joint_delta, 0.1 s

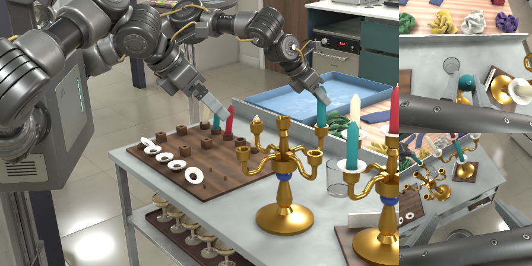R joints 146 55 -104 121 -69 18 144, 496 -277 525, 55 30 -78, 39 -92 -8, 110. L joints 109 3 -118 47 -67 -2 -25, 796 186 350, 58 21 -79, 33 -94 -1, 24. Torso joints 921. Camera 542 -1300 889, -6 92 -39, 100 4 -7

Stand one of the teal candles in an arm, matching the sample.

R500499500500500500500500 L500503501504500498501514
